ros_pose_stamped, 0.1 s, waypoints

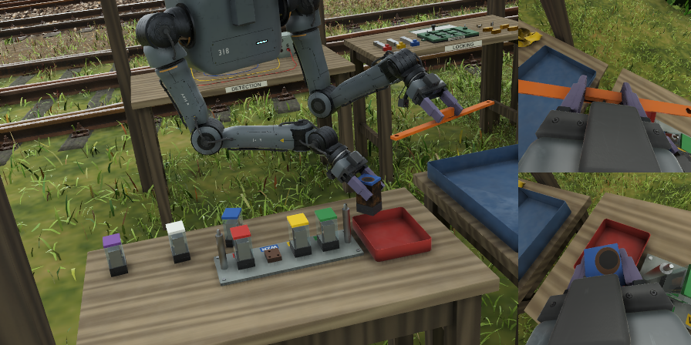R 498 127 133, 78 21 -59, 26 -97 0, 52. L 573 342 322, 84 0 -55, 0 -100 0, 63. Base. Camera 1666 -862 902, -80 44 -41, 52 85 -12
right_pose: {position: {x: 0.4979, y: 0.1271, z: 0.1335}, orientation: {x: -0.885, y: -0.118, z: -0.447, w: 0.060}}
right_gripper: {position: 0.0516}
left_pose: {position: {x: 0.5728, y: 0.3417, z: 0.3221}, orientation: {x: 0.879, y: 0.000, z: 0.476, w: 0.001}}
left_gripper: {position: 0.0635}
base: {forward: 0.0000, left: 0.0000, turn_left: 0.000}

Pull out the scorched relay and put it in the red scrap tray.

right_pose: {position: {x: 0.5656, y: 0.1507, z: 0.1333}, orientation: {x: -0.878, y: -0.166, z: -0.441, w: 0.087}}
right_gripper: {position: 0.0417}
left_pose: {position: {x: 0.5733, y: 0.3412, z: 0.3225}, orientation: {x: 0.879, y: -0.004, z: 0.476, w: 0.002}}
left_gripper: {position: 0.0535}
base: {forward: 0.0001, left: 0.0001, turn_left: 0.000}
